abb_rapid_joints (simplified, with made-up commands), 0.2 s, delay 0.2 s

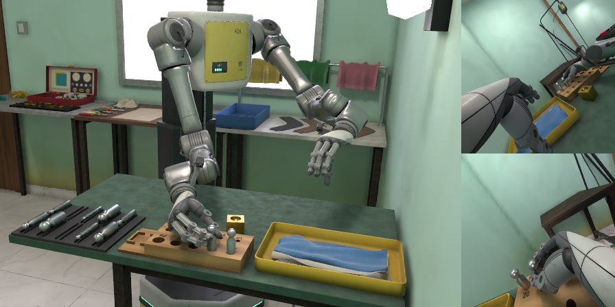R joints 21 -4 44 87 2 -28 58, 672 -552 847, 91 15 -38, 17 -99 1, 19, tips 16 32 134, 26 66 136, 8 68 135, -11 47 60. L joints 53 1 -34 65 69 -46 -39, 716 -213 928, 13 -48 -87, -24 84 -49, 93, tips 10 4 133, 25 -106 136, 6 -106 136, -11 -107 132. Torso joints 768. Base. Camera 1356 -1152 1303, -69 66 -28, 69 73 2
T_ROB_R: MoveAbsJ [20.7,-3.6,43.9,87.4,1.7,-28.3,57.7], v10, fine, tool0;
T_ROB_R: g_MoveTo 18.5;
T_ROB_R: Set_thumb [15.5,32.1,134.1];
T_ROB_R: Set_index [26.1,65.7,135.7];
T_ROB_R: Set_middle [8.0,68.0,135.4];
T_ROB_R: Set_ring [-10.7,47.0,60.0];
T_ROB_L: MoveAbsJ [52.9,1.1,-34.0,64.9,69.2,-45.8,-38.7], v10, fine, tool0;
T_ROB_L: g_MoveTo 93.5;
T_ROB_L: Set_thumb [9.7,3.8,133.5];
T_ROB_L: Set_index [25.4,-106.0,135.8];
T_ROB_L: Set_middle [6.3,-105.8,135.6];
T_ROB_L: Set_ring [-11.5,-106.6,131.7];
Set_torso [767.6];
Set_base [0.0,0.0,0.0];

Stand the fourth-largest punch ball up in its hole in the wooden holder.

T_ROB_R: g_MoveTo 34.0;
T_ROB_R: Set_thumb [14.4,24.5,133.7];
T_ROB_R: Set_index [26.1,75.8,134.8];
T_ROB_R: Set_middle [7.0,76.8,134.4];
T_ROB_R: Set_ring [-10.8,44.0,67.0];
T_ROB_L: g_MoveTo 93.9;
T_ROB_L: Set_thumb [9.6,4.0,133.4];
T_ROB_L: Set_middle [6.3,-105.9,135.6];
T_ROB_L: Set_ring [-11.4,-106.8,131.7];
